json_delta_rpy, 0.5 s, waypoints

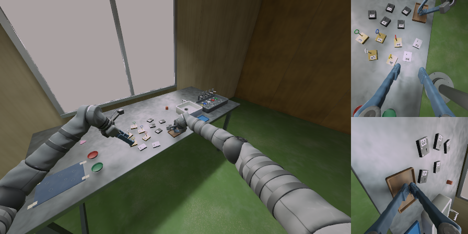R 825 -39 29, 58 22 -79, 64 47 60, 2. L 620 245 138, 30 -36 -88, -77 -63 -1, 54. Camera 109 -4 626, 83 -4 -55, -5 -100 0

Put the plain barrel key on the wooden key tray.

{"right": {"position": {"x": 0.1, "y": 0.0, "z": 0.0}, "grip": 0.14}, "left": {"position": {"x": -3.1, "y": 1.5, "z": 6.4}, "rotation": {"roll": 0.0, "pitch": 0.2, "yaw": -0.1}}}
